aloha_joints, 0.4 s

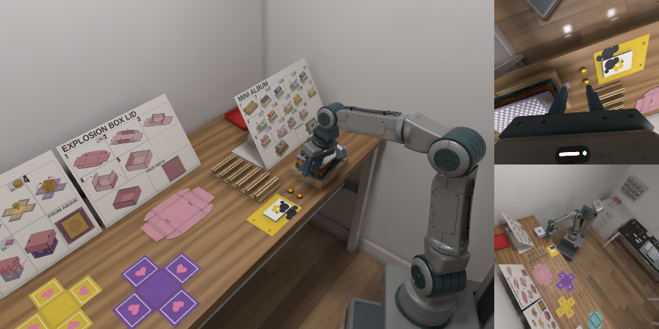R joints 65 7 33 99 5 65 4, 456 -240 103, 23 2 -97, 61 78 16, 36. Torso joints 230. Base. Camera 363 725 924, 24 -74 -63, -96 -27 -5
[1.139, 0.116, 0.574, 1.734, 0.086, 1.129, 0.077, 0.33, 0.230, 0.000, 0.000, 0.000]

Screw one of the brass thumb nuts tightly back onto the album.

[1.022, 0.299, 0.682, 1.651, -0.189, 1.256, 0.160, 0.33, 0.229, 0.000, 0.000, 0.000]
